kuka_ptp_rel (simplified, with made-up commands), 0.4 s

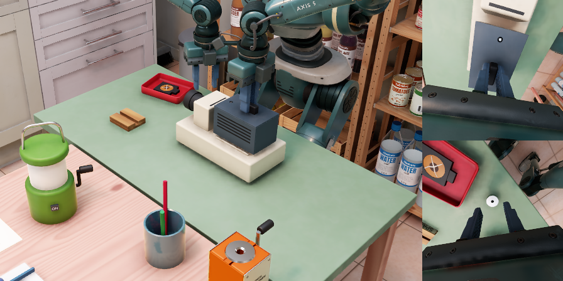R joints 101 26 -111 131 -93 71 -136, 287 -66 62, 0 0 -100, -86 51 0, 40. L joints -47 142 44 113 117 -65 144, 418 192 160, 1 0 -100, -100 1 -1, 14. Torso joints 347. Base. Camera 1338 913 854, -61 -55 -56, -68 73 3

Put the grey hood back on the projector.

R: PTP_REL {A1 0.04, A2 0.01, A3 0.03, A4 0.01, A5 0.06, A6 0.02, A7 -0.01}
L: PTP_REL {A1 -1.52, A2 -0.36, A3 0.44, A4 0.25, A5 -1.56, A6 0.41, A7 0.83}
L: GRIP(8.5)
